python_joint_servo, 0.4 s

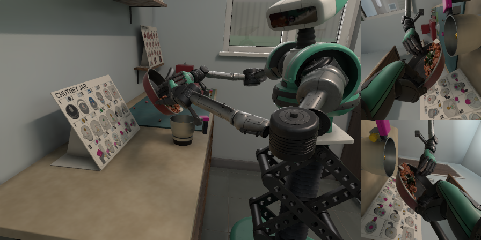R joints 51 60 -47 109 121 -26 -112, 570 -106 1007, 83 38 -41, -27 92 30, 0, tips 16 41 124, 21 53 126, 5 53 125, -13 56 121, -27 53 108. L joints 57 62 -54 113 112 -20 -102, 569 102 1006, 85 -32 -42, 22 94 -26, 0, tips 15 -40 124, 21 -52 126, 2 -52 125, -12 -55 120, -27 -58 109. Torso joints 225. Base. Camera 332 1004 1244, 16 -94 -32, -98 -17 3
right.servo_j([0.895, 1.047, -0.812, 1.911, 2.116, -0.449, -1.951])
right.gripper.move(0.000)
right.move_thumb(0.016, 0.041, 0.124)
right.move_index(0.021, 0.053, 0.126)
right.move_middle(0.005, 0.053, 0.125)
right.move_ring(-0.013, 0.056, 0.121)
right.move_little(-0.027, 0.053, 0.108)
left.servo_j([0.990, 1.087, -0.935, 1.965, 1.957, -0.346, -1.778])
left.gripper.move(0.000)
left.move_thumb(0.015, -0.040, 0.124)
left.move_index(0.021, -0.052, 0.126)
left.move_middle(0.002, -0.052, 0.125)
left.move_ring(-0.012, -0.055, 0.120)
left.move_little(-0.027, -0.058, 0.109)
torso.move(0.225)
base.move(0.000, 0.000, 0.000)

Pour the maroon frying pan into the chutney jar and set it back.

right.servo_j([0.878, 1.007, -0.787, 1.870, 2.124, -0.463, -2.011])
right.move_thumb(0.020, 0.078, 0.103)
right.move_index(0.019, 0.031, 0.115)
right.move_middle(0.005, 0.043, 0.120)
right.move_ring(-0.012, 0.051, 0.119)
left.servo_j([0.965, 1.074, -0.915, 1.959, 1.980, -0.337, -1.842])
left.move_thumb(0.020, -0.075, 0.104)
left.move_index(0.019, -0.030, 0.114)
left.move_middle(0.004, -0.042, 0.119)
left.move_ring(-0.012, -0.054, 0.120)
